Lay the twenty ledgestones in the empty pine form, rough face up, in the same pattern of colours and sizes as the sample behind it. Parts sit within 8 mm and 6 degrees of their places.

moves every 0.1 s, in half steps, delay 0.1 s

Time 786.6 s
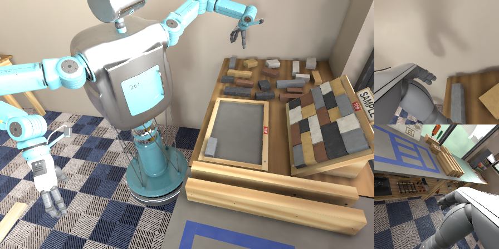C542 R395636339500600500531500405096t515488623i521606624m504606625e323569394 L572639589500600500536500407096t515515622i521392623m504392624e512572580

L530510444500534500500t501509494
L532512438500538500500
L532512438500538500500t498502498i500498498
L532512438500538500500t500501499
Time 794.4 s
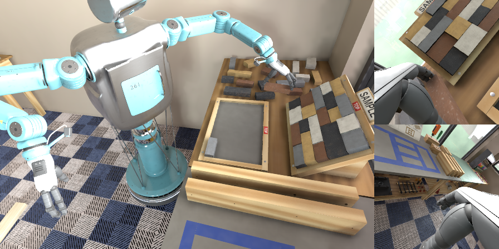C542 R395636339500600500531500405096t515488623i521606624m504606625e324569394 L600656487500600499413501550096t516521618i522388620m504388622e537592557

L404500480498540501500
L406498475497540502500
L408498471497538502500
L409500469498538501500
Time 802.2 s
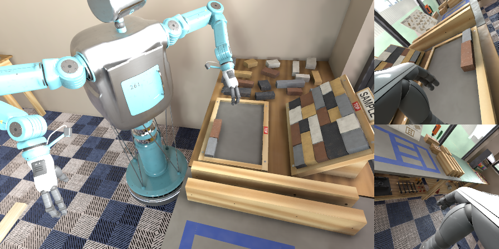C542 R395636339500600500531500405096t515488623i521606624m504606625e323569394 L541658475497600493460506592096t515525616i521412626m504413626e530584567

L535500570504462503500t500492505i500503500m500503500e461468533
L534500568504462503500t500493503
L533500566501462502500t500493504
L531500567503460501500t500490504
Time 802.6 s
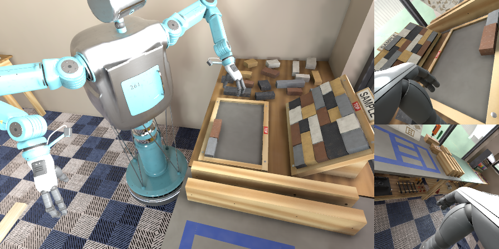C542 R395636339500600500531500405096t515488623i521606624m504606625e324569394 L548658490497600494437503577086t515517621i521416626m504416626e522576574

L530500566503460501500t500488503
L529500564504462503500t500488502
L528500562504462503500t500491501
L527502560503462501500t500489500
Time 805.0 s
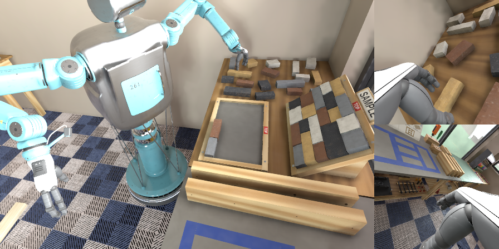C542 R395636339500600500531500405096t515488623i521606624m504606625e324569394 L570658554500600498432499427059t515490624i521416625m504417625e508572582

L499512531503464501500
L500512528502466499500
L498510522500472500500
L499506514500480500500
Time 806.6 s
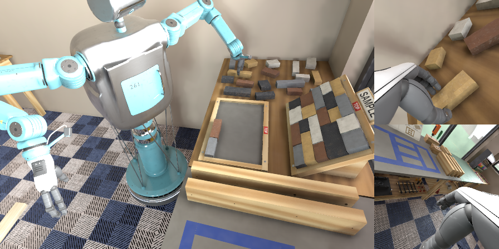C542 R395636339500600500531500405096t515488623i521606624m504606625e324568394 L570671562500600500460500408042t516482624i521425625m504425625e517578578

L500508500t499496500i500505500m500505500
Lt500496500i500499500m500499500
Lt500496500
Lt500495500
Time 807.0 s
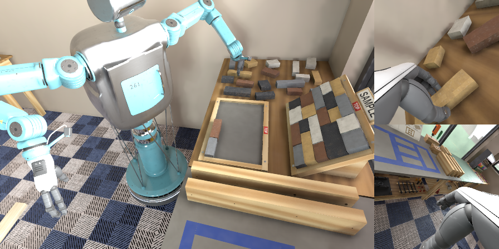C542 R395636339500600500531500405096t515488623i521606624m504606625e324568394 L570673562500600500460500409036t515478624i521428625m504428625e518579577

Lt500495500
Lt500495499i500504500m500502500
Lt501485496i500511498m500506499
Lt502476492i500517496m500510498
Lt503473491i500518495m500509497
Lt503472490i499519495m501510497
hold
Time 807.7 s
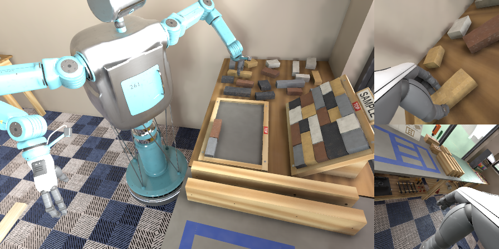C542 R395636339500600500531500405096t515488623i521606624m504606625e324568394 L570673562500600500460500409031t515474624i521429625m504428625e518579577

hold
Lm500510497
L503498501
hold
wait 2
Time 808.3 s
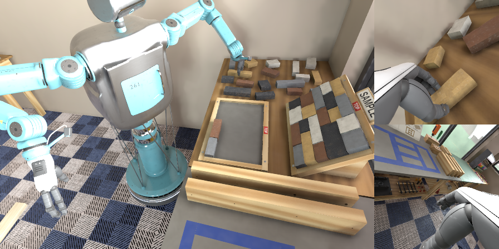C542 R395636339500600500531500405096t515488623i521606624m504606625e324568394 L570673562500600500460500408031t515474624i521428625m504428625e518579577

L500474500
L498446497498502501500
L492424477498508501500
L483418450501514502500
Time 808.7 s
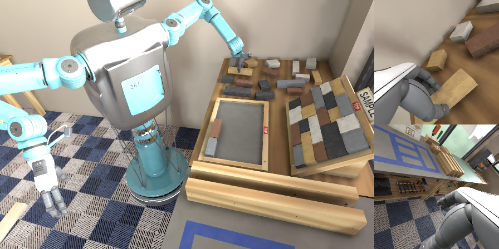C542 R395636339500600500531500405096t515488623i521606624m504606625e324568394 L570666561499600500459499409031t515474624i521428625m504428625e515577579

L478440420502522503500
L472470401501526506500e523516485
L468492390500530509500e539524476
L467498388499530507500e547528469
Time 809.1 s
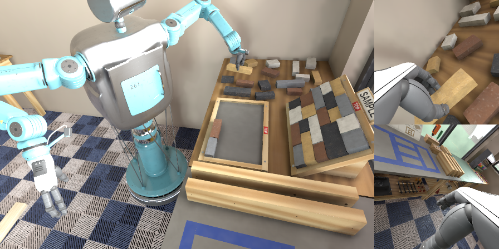C542 R395636339500600500531500405096t515488623i521606624m504606625e324569394 L565656544496600501445499417031t515474624i521428625m504428625e515576579

L467498388499530507500e551532464
L468498390499530507500
L468500390499532507500
L468500390499532507500
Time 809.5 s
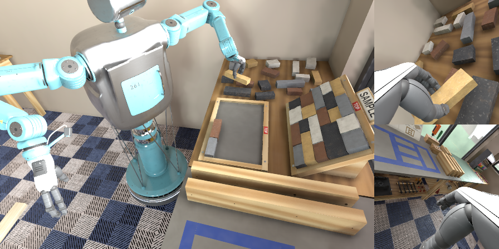C542 R395636339500600500531500405096t515488623i521606624m504606625e324569394 L558656524492600502430496429031t516474624i521428625m504428625e525583571

L467498388498530508500t502473491
L467498388498530508500
L467498388497530506500
L468498390497530506500
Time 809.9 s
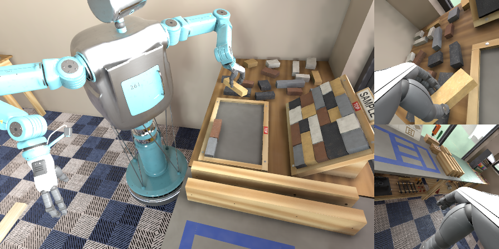C542 R395636339500600500531500405096t515488623i521606624m504606625e324569394 L550656497487599504414491449031t515474624i521428625m504428625e537591556

L468498390498530508500
L468498390498530508500e531524404
L468498390495530507500e523516402
L468498390495530507500
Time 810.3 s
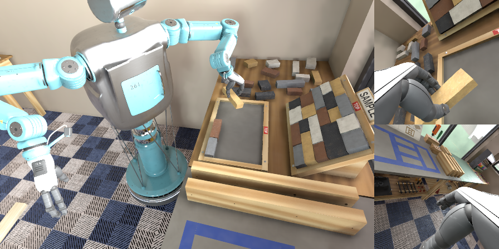C542 R395636339500600500531500405096t515488623i521606624m504606625e324569394 L544656477483598506407486467031t515474624i521428625m504428625e545598536

L468498390495530507500
L468498390495530507500
L467498388493530508500
L467498388493530508500e494504412
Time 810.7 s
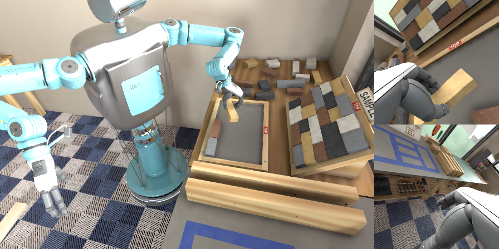C542 R395636339500600500531500405096t515488623i521606624m504606625e324569394 L536656451479597507403480491031t515474624i521428625m504428625e548602516

L468498390493530508500e489500415
L469498391493530508500e483502418
L468500394493528508500e479502422
L470500402492526507500e476502429
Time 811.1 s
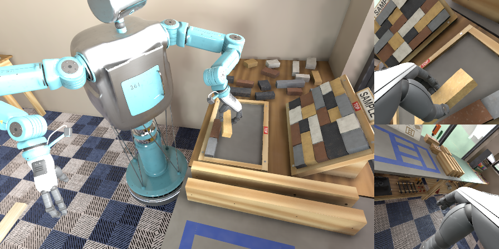C542 R395636339500600500531500405096t515488623i521606624m504606625e324569394 L529656428474596508405473513031t515474624i521428625m504428625e545603497

L477498421494522506500e479500446
L485498444496516505500e483500461
L492498470e492500482
L499498489e497498495
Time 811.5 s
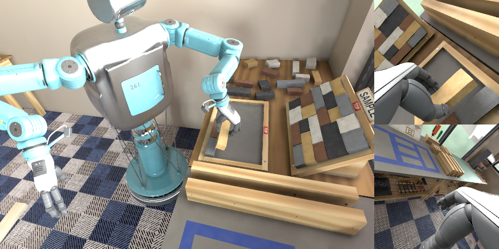C542 R395636339500600500531500405096t515488623i521606624m504606625e324569394 L525656413472595510409470527031t515474624i521428625m504428625e541603485

L502498499497500499500
hold
hold
L500512500498500501500
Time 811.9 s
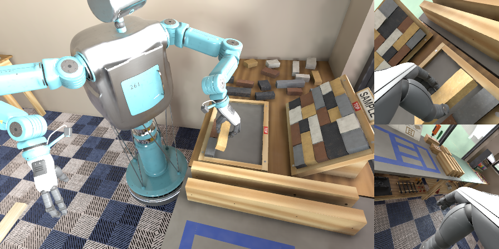C542 R395636339500600500531500405096t515488623i521606624m504606625e324569394 L525656412472596509409471528031t515474624i521428625m504428625e540603484

L499528498
L498536501
L498536501t501474491m500511497
L497532499
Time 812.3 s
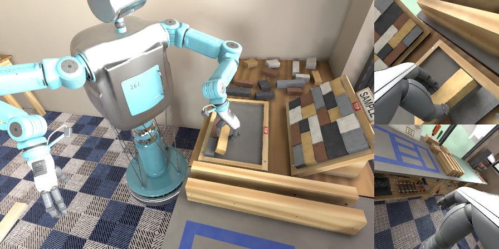C542 R395636339500600500531500405096t515488623i521606624m504606625e324569394 L524661412471595508409470528031t515474624i521428625m504428625e540606485

L495526498
L494518497
L495512496
L496508497
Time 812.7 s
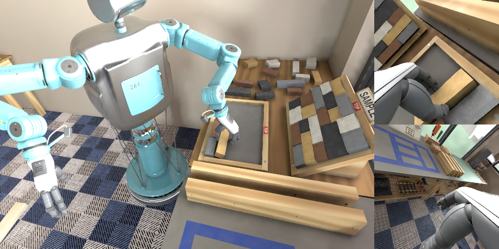C542 R395636339500600500531500405096t515488623i521606624m504606625e324569394 L524668411471596508409470528031t515474624i521428625m504428625e539609485

L499504498
hold
hold
L500502500t501480494i500514496m501508497
Lt500493498i500505499m500503499
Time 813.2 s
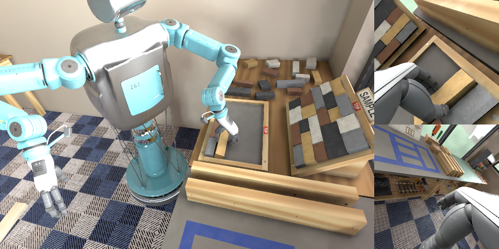C542 R395636339500600500531500405096t515488623i521606624m504606625e323569394 L523669411471596508409470528031t515474624i521429625m504428625e538609484

Lt500501500i500499500m500499500
Li500498500m500498500
Lt500501500i500497500m500497500
Li500497500m500497500
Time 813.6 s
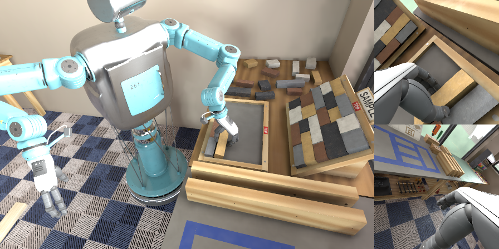C542 R395636339500600500531500405096t515488623i521606624m504606625e324569394 L523669411471596508409470528035t514477624i521427625m504427625e538610484

Lt500506500i500495500m500495500
Lt500507500m500497500
Lt501506500i500499500
Lt501502500
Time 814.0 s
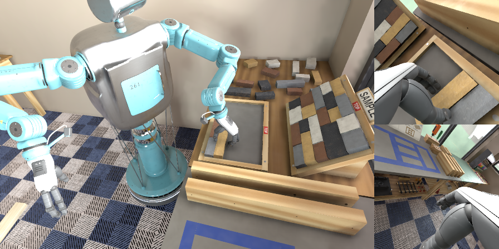C542 R395636339500600500531500405096t515488623i521606624m504606625e324569394 L523669411471596508409470528046t514483624i521423625m504423625e538610484

hold
L498498501t500499500
L496498500
L492498502
L490498503
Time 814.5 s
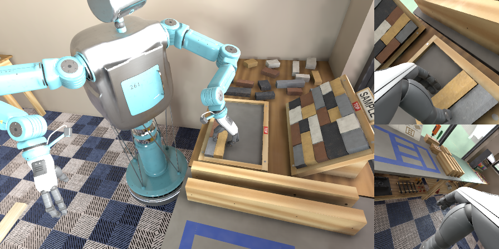C542 R395636339500600500531500405096t515488623i521606624m504606625e324569394 L523669411471596508409470528046t515484624i521423625m504423625e538610484

L490500503
L494500501
hold
L498500501
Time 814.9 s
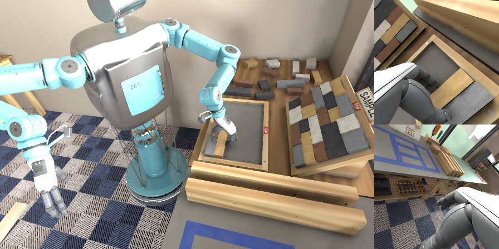C542 R395636339500600500531500405096t515488623i521606624m504606625e324569394 L521668412471596508409470528046t515484624i521423625m504422625e538610484

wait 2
Lm501501500
Li501501500
L500496500t500503500i501497500m501498500
L502476499t500506500i501493500m500494500
L506454503500498500500i500493500m500493500e511474503
L519450533503488498500i499496500m499496500e522470522
L532460569506478494500i499500500e528476546
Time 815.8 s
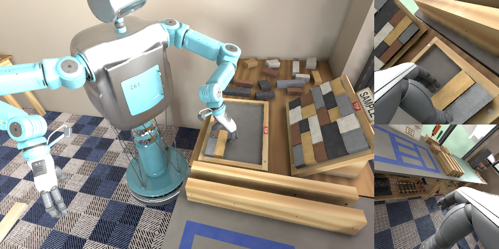C542 R395636339500600500531500405096t515488623i521606624m504606625e323569394 L521665412471596508409470528054t515487624i522418625m505418625e539607484

L538476591507470492500
L538490600507468492500
L535500604507466492500e521494573
L535502604509466491500e521480573
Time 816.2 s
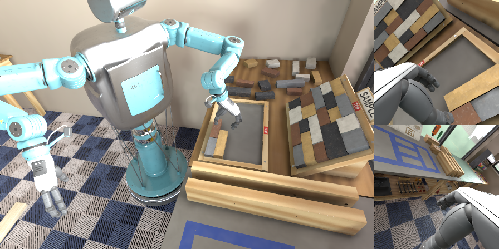C542 R395636339500600500531500405096t515488623i521606624m504606625e324569394 L528658426475597506404474511058t515490624i521416625m504416625e544604496

L533500603509466491500e519464570
L531500604508466493500e515464572
L529500605508464493500e508478576
L528502606507464492500e501490580
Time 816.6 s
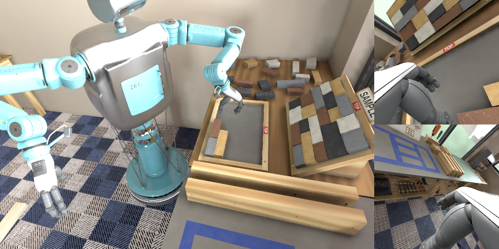C542 R395636339500600500531500405096t515488623i521606624m504606625e324569394 L536658451480598505403481483058t515490624i521417625m504416625e548599512

L525502605505466493500e495492581
L523500606505466493500
L521500607505466493500
L521500607505464493500
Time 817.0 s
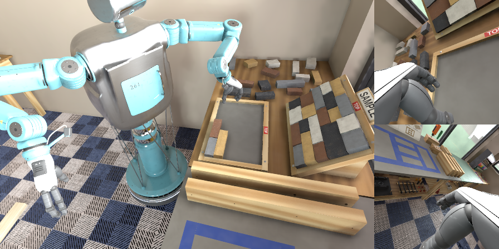C542 R395636339500600500531500405096t515488623i521606624m504606625e324569394 L542658473484599503410487458058t515490624i521417625m504416625e547596529

L519500607504464491500
L516500606502466492500
L514500607503466494500
L513502609503464494500
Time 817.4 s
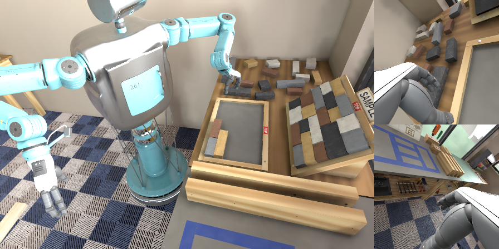C542 R395636339500600500531500405096t515488623i521606624m504606625e324569394 L546658496489599502423493437058t515490624i521417625m504416625e542593548

L511500609502464492500
L508500608501466493500
L506504609501466493500
L504508610501466493500
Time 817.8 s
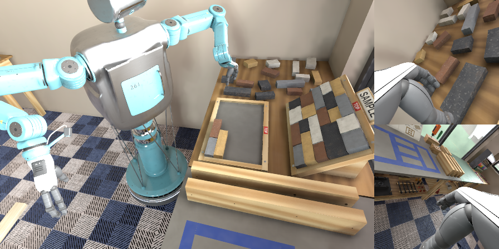C542 R395636339500600500531500405096t515488623i521606624m504606625e324569394 L548658518494600501442497419058t515490624i521417625m504416625e531587566

L503512604501466493500
L501512596502468495500
L500510578500476496500e453482531
L499506556500482496500
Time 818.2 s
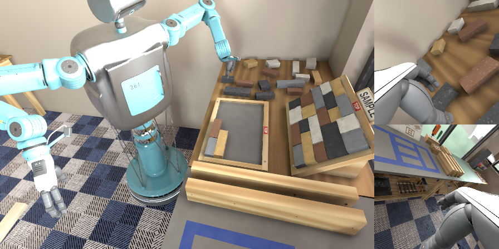C542 R395636339500600500531500405096t515488623i521606624m504606625e324569394 L549661540499600500463499407058t515490624i521417625m504416625e518579577

L501502530
hold
hold
hold
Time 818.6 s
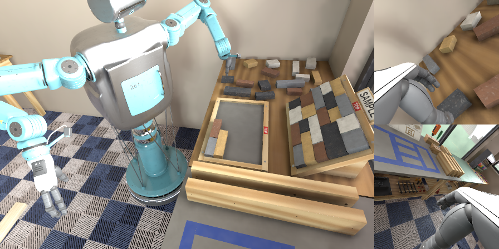C542 R395636339500600500531500405096t515488623i521606624m504606625e324569394 L549661548501600500471500404058t515490624i521417625m504416625e513578580

hold
hold
L499500498
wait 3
L499524498501496502500t500495500i500505500m500505500
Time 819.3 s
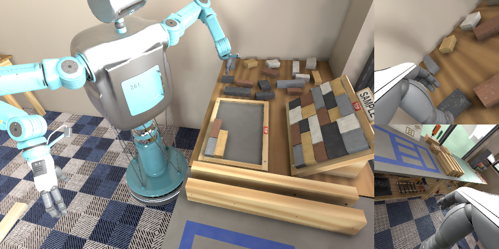C542 R395636339500600500531500405096t515488623i521606624m504606625e324569394 L549661548501600500470500404058t515490624i521417625m504416625e513578580

L499544498
L499544498t500495500i500505500m500505500
L498534501500498500500t500496500i500505500m500505500
L500524500t500496500i500505500m500505500
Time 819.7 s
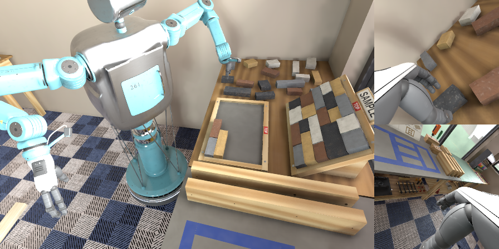C542 R395636339500600500531500405096t515488623i521606624m504606625e324569394 L549668547500600500472500404049t515485625i521421625m504421625e517580577

L500520500t500496500i500505500m500505500
L499514498t500496500i500505500m500505500
L500508500t500496500i500505500m500505500
Lt500496500i501500500m500502500
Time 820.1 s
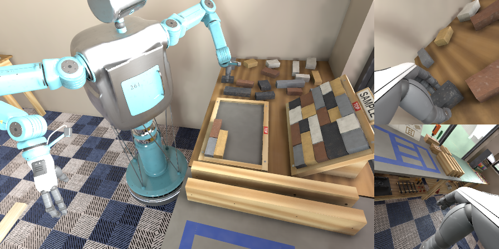C542 R395636339500600500531500405096t515488623i521606624m504606625e324569394 L549673547500600500473500404039t515481625i521427625m504427625e520581576

Lt500495500i500499500m500499500
Lt500495499i500504499m500502499
Lt501485496i499512497m500506498
Lt502476492i499518495m501510497
Lt502473491i499519495m501510497
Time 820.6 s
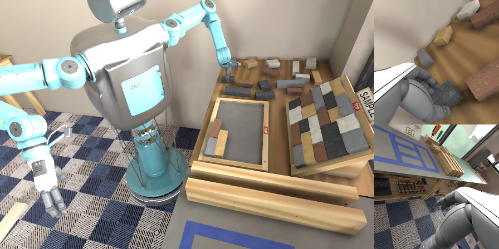C542 R395636339500600500531500405096t515488623i521606624m504606625e324569394 L549673547500600500473500404032t516477624i521430625m504429625e520581576

Lt502473491m501510497
Li500519495
Lm500510497
L500486500
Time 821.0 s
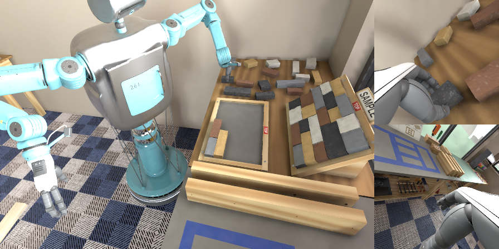C542 R395636339500600500531500405096t515488623i521606624m504606625e324569394 L549673547500600500473500404031t515476624i521431625m505430625e520581576

L500460500
L506434490498502501500
L513416470499502503500
L520428441501508506500
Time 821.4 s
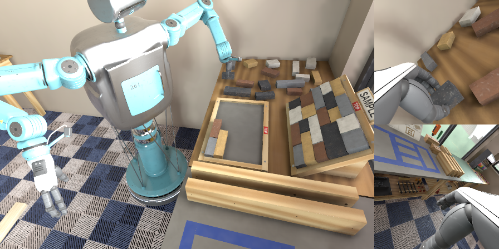C542 R395636339500600500531500405096t515488623i521606624m504606625e324569394 L550663546499600500472499404031t515476624i522431625m504430625e517579578

L523460411500516509500
L520488392499522510500
L507498386499526510500
L493500385499530510500
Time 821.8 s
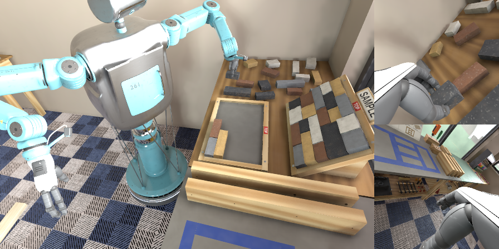C542 R395636339500600500531500405096t515488623i521606624m504606625e324569394 L553656527493600500461497408031t515476624i522431625m504430625e525583571

L481500385496532509500
L473500387496534509500
L466500391496534509500e547524416
L458500393495534507500e541522410
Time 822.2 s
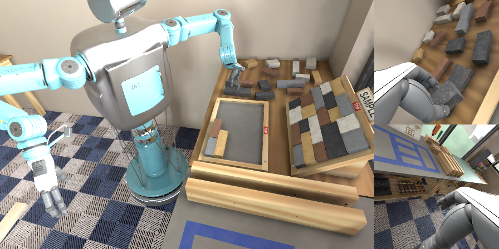C542 R395636339500600500531500405096t515488623i521606624m504606625e324569394 L549656503486599501441492420031t515476624i522431625m504430625e538591555

L455498395494532506500e536520409
L448500396493532508500e530520410
L445500398493534508500e525504401
L441500400492534507500e520486397
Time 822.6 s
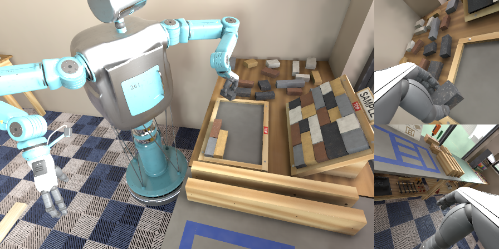C542 R395636339500600500531500405096t515488623i521606624m504606625e324569394 L538656481481598501424486437031t515476624i522431625m504430625e546596536

L440498401492532507500e513470389
L439498404492532507500e506466391
L437498405492532507500e496478395
L435498406492530507500e488494401
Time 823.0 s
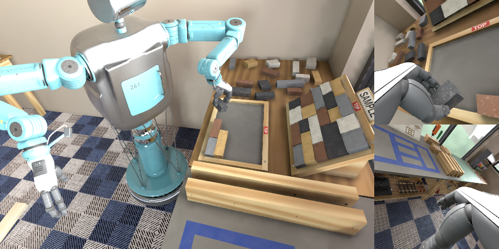C542 R395636339500600500531500405096t515488623i521606624m504606625e324569394 L527656463478598501413481455031t515476624i522431625m504430625e549591513

L432500407491530505500e481504405
L430500408491532505500e476506408
L430500408491532505500e469508412
L431500410491530505500e466506418
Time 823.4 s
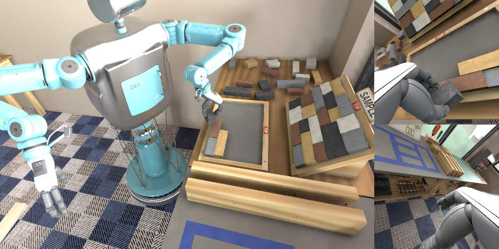C542 R395636339500600500531500405096t515488623i521606624m504606625e324569394 L513656443475597502406476477031t515476624i522431625m504430625e545591492

L432500416490528506500e463504427
L440500430491524505500e466504439
L454500446493518504500t503473492i499519494e473502456
L471500466497512502500
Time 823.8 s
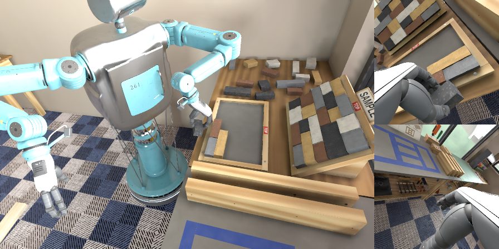C542 R395636339500600500531500405096t515488623i521606624m504606625e324569394 L498656424471596502404471500031t515476624i522431625m504430625e538592476

L488498486
L498498497498500501500
hold
hold
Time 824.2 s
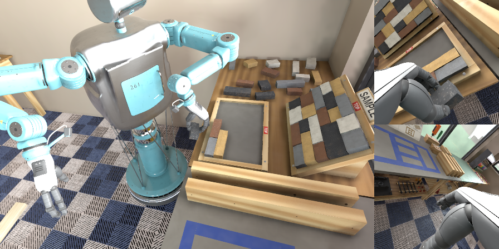C542 R395636339500600500531500405096t515488623i521606624m504606625e324569394 L495656421471596502404471503031t516476624i522431625m504430625e535592472

hold
B501506496
B502517490
B503530484
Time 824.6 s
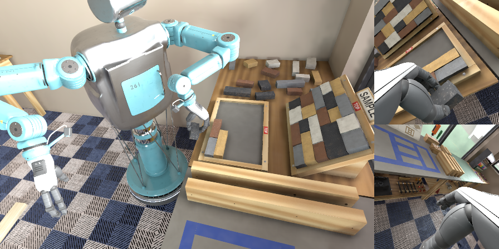C542 R394637340500600500530500405096t515488623i521606624m504606625e324569395 L495656421471596502404471504031t516476624i522431625m504430625e536592472

B503542478
B504551473
B506557469
B507561467
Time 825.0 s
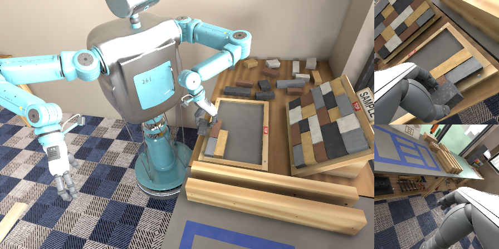C542 R398636351500600500525500403096t515488623i521606624m504606625e331569411 L504656427471596503405471509031t516476624i522431625m504430625e548592475

B507563466
B506562467
B505558468
B505552472
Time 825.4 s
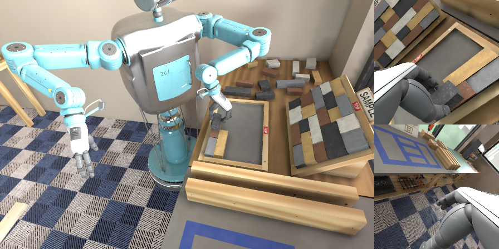C542 R408636372500600500513500401096t515488623i521606624m504606625e346569436 L522656435471596506407471520031t516476624i522431625m504430625e568592478

B504543476
B503533482
B502521488
B501509495
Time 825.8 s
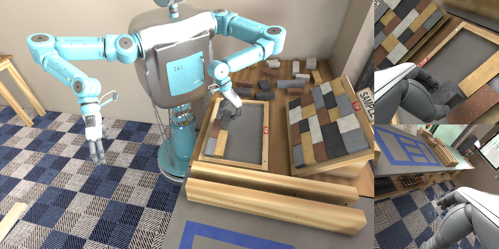C542 R415636384500600500507500400096t515488623i521606624m504606625e358569454 L532656439472596508408470527031t516476624i522431625m504430625e583592478

hold
hold
hold
hold
